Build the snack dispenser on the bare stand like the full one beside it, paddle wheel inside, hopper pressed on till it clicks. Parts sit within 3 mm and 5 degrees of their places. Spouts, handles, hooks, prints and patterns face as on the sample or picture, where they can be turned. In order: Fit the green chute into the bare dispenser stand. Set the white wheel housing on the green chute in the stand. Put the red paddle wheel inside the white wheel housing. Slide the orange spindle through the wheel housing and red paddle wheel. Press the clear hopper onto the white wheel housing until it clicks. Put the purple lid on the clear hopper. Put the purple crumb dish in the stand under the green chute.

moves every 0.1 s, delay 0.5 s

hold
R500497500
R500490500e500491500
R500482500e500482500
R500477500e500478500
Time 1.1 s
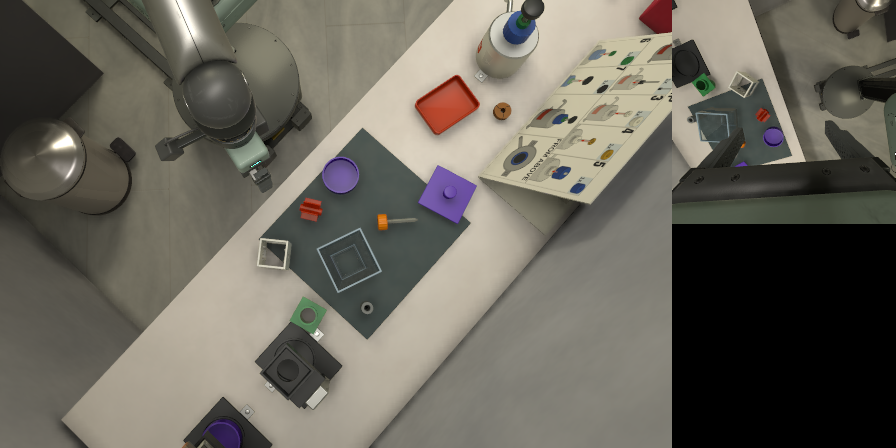C584 R461699299496600494446503584110e431612383

R500476500e500479501
R500478500e500480501
R500483500e500480499
R500490500e501483498
hold
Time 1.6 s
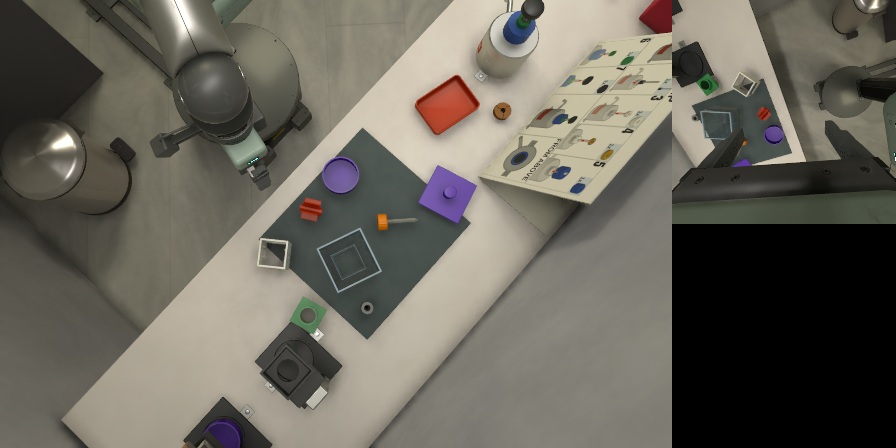C584 R461693299496600494446503584110e431608383

hold
hold
hold
hold
R501504496499498500460
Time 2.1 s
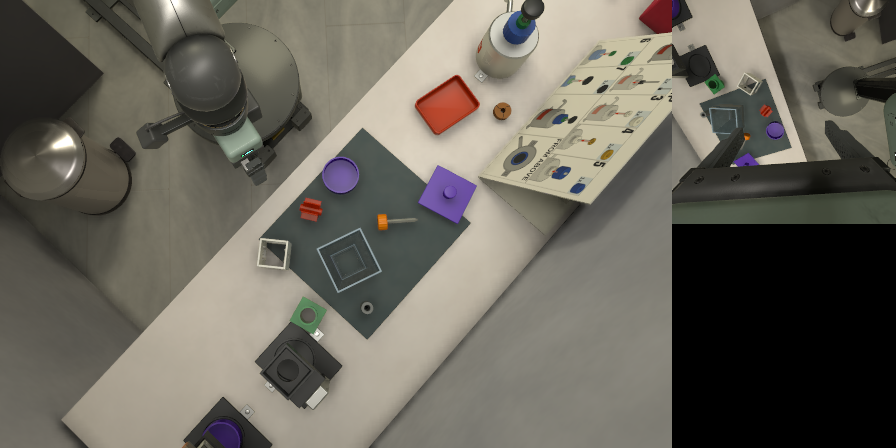C584 R461684299496600494446503584110e432597383

R502509491497495501460
R504516483494491502460
R506522478492487503483
R507525475491485503500
R507526474491485503500
R507525474491485503500
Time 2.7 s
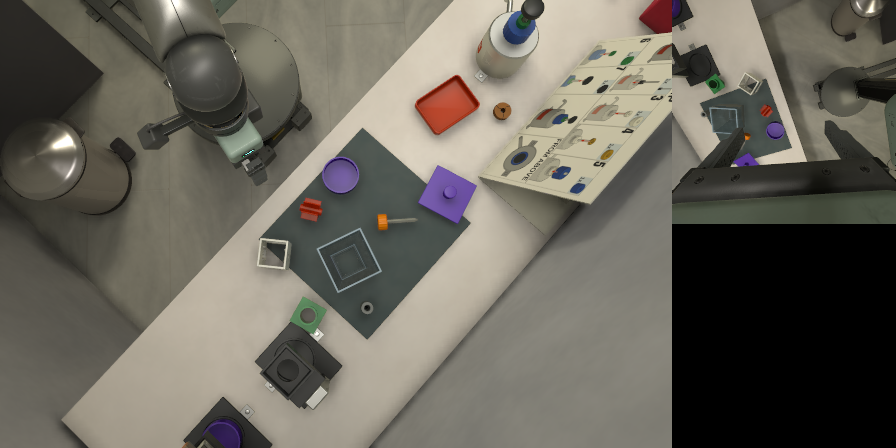C584 R461685299496600493445504583096e432597382

R507525474490485503500
R507525475490485503500
R507525475491485503500
R508525474491485503500
R508525474490485503500
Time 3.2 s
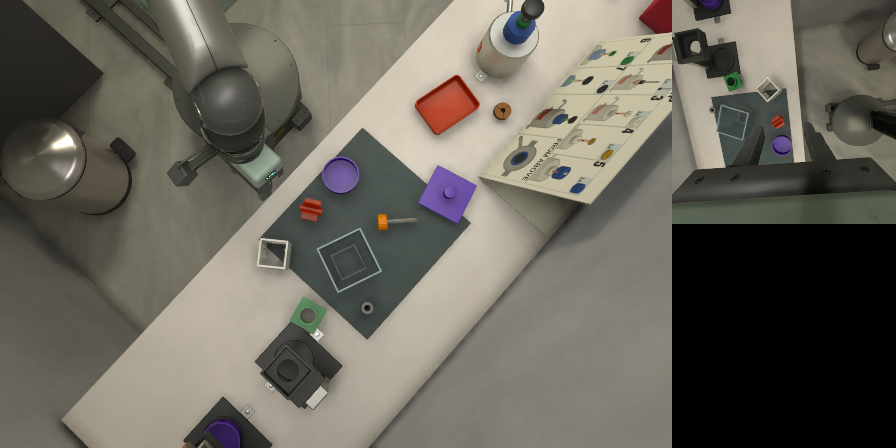C584 R464697287495597478427511567053e436600375

R508525475490485503500
R508525475491486503500
R508524475491485503500
R508524475490485503500
R508524475490485503500
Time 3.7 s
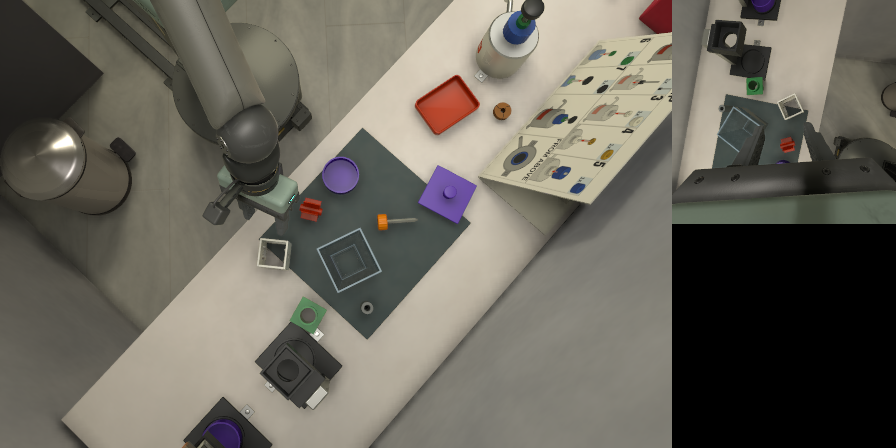C584 R468711272498592461410515541053e441605364

R509525475491485503500
R508524475491486503500
R508524475490486503500
R509524476490485503500
R508524476491485503500
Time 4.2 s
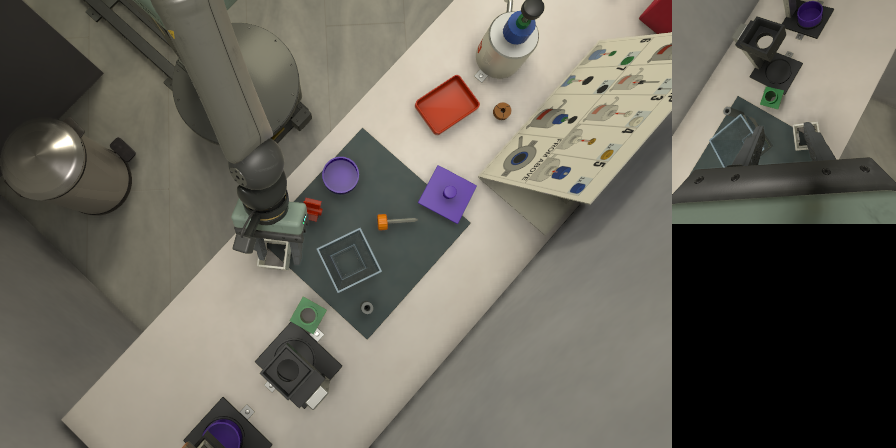C584 R473725258506584445402514511053e448614353

R508521478492487503500
R507518482492489503500
R505513487494492502500
R503508492497495500500
R500503496499498500500
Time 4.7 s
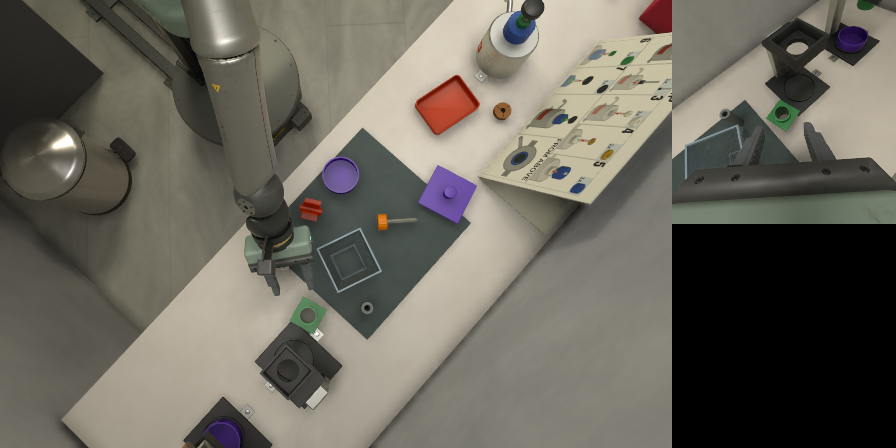C584 R478738245518574435402507481053e461628343

hold
R500500500
hold
R500501500
R502505497
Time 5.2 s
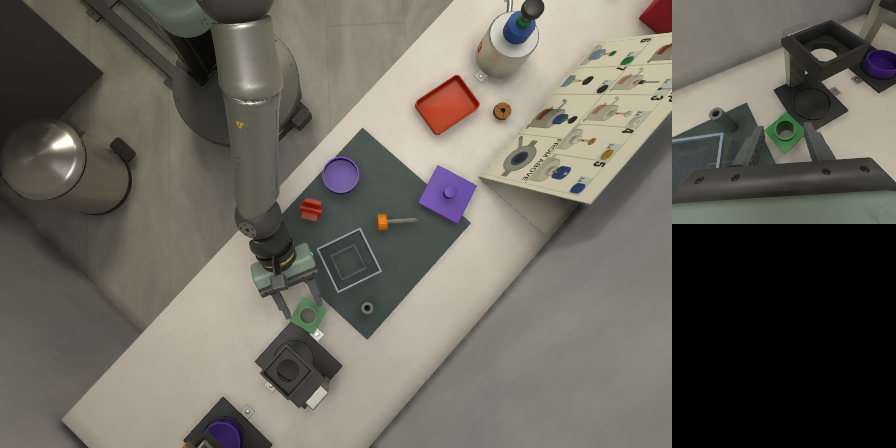C584 R481747236528567431407500462053e468641337

R503510494
R504516491
R504517490
R503514493
R502508496
R502503498
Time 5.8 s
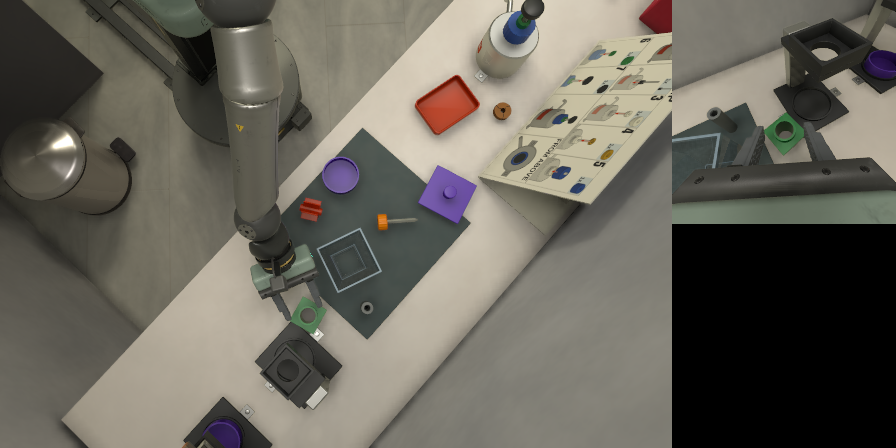C584 R481748235528567431407500462053e468642336

hold
R500501500
R500501500499500500476
hold
R500500500500500500500
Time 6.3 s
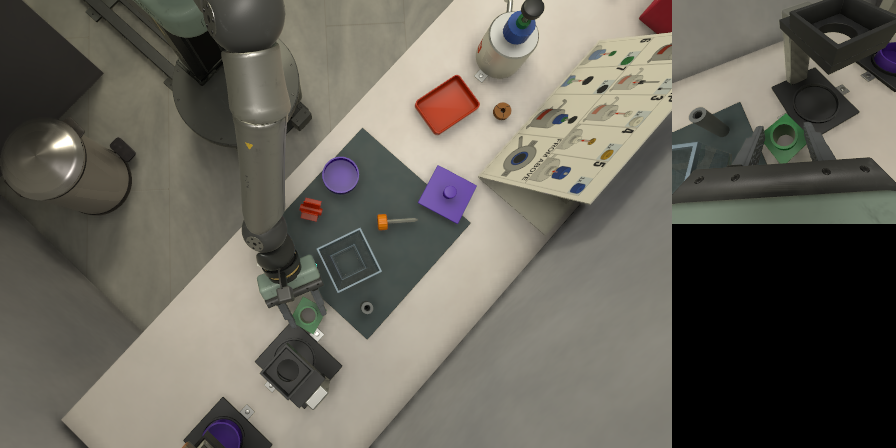C584 R483756231528567431407500462053e469649332

hold
hold
R500499500500500500491
hold
hold
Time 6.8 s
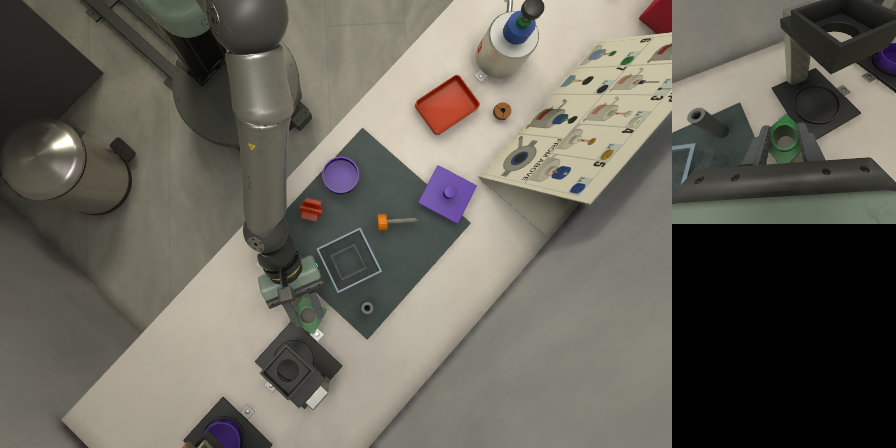C584 R483756231528567431407500462036e470650332

hold
R499490500
R498479501
R492467504500502500500e485471509
R485459507500504500500e481463513
R479454508500505500500e480461517
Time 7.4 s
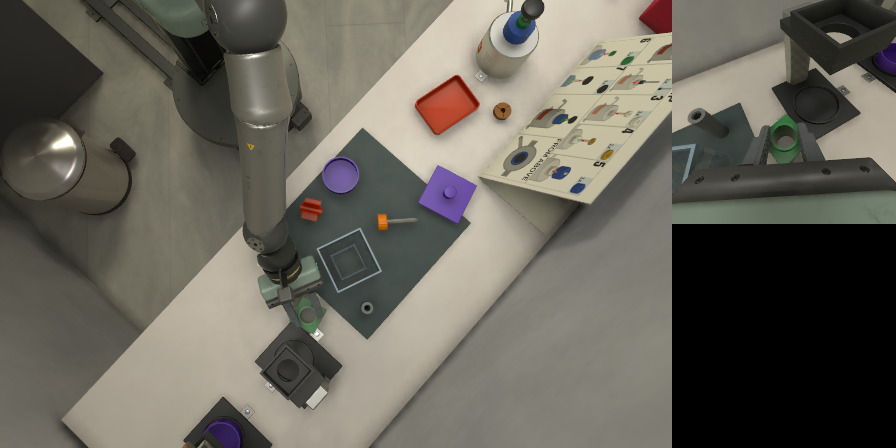C584 R483756231528567431407500462036e470650332

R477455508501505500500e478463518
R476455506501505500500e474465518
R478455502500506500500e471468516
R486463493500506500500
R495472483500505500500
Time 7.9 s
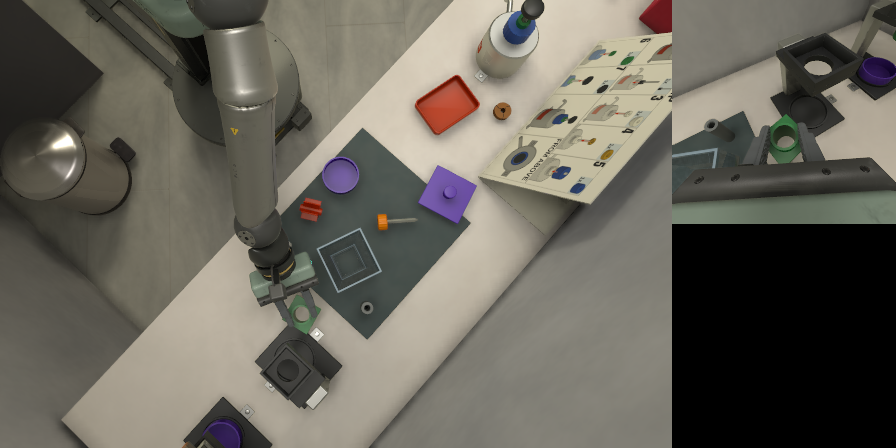C584 R479742233526566430406500465036e464638336

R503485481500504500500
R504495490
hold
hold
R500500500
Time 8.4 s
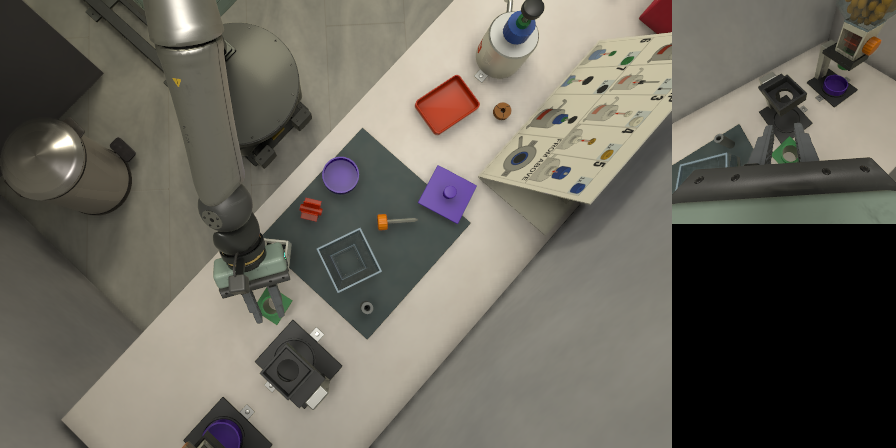C584 R468719234519567428403500475027e450621345

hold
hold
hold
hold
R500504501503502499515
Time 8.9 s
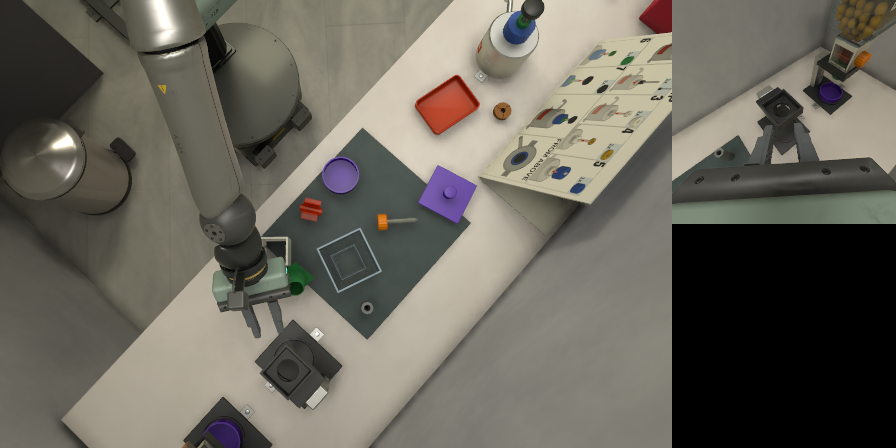C584 R469715229516567427402500479027e446621343

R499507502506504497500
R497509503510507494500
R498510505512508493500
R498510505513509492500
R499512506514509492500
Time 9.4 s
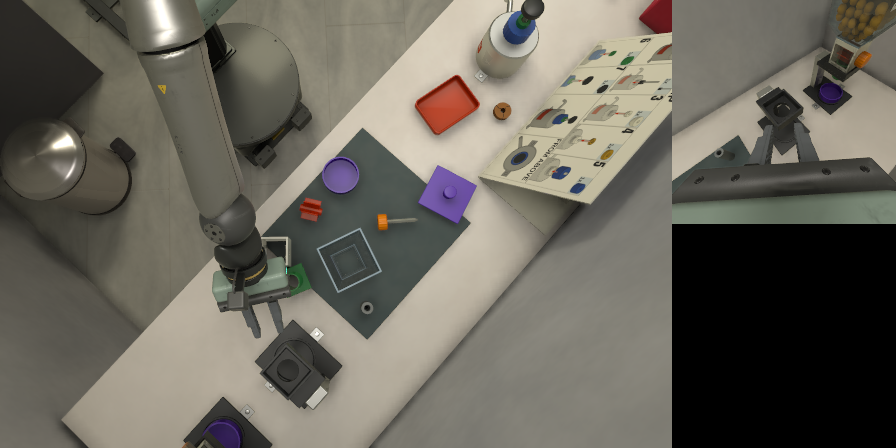C584 R469714229516567427402500478027e446621343

R499512506515509492500
R499512506514509492500
R499512506514509492500
R499512506514509492500
R499512506514508492500
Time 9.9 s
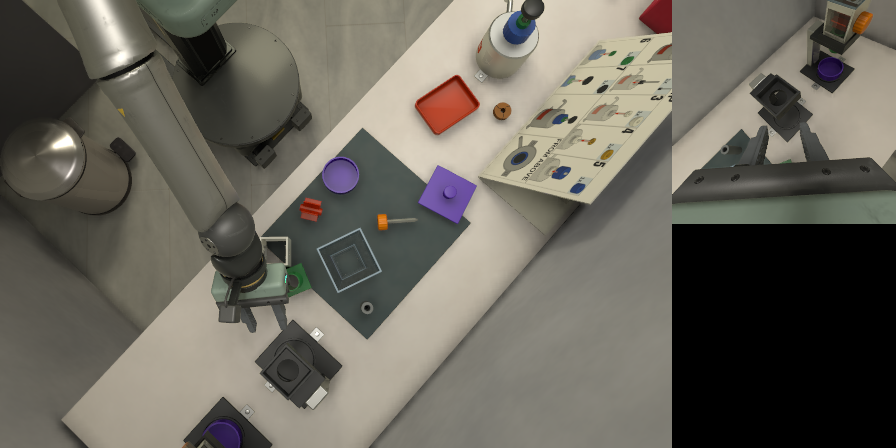C584 R468719231515578439401513493042e428624336

R499512506514509492500
R499512505514509492500
R500511506514509492500
R499511506514509492500
R499511506514509493500
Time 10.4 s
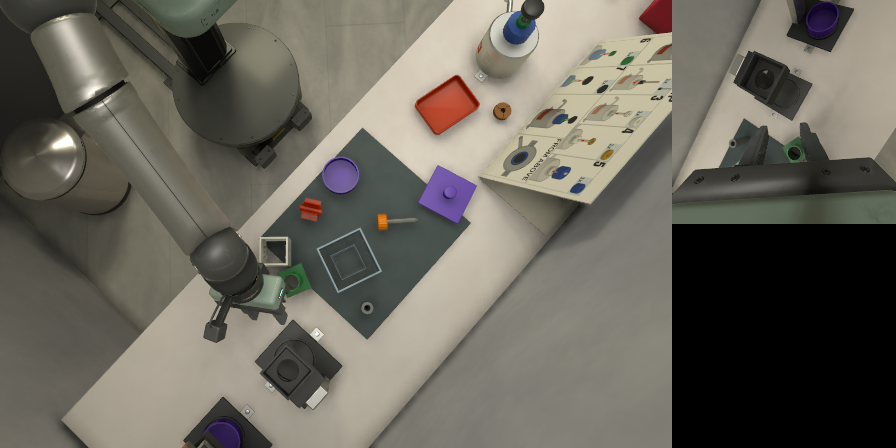C584 R467726234519589459405527516042e417632329

R500510505514509492500
R500510505514509492500
R499510506514509492500
R501510506514509492500
R500510505514509492500
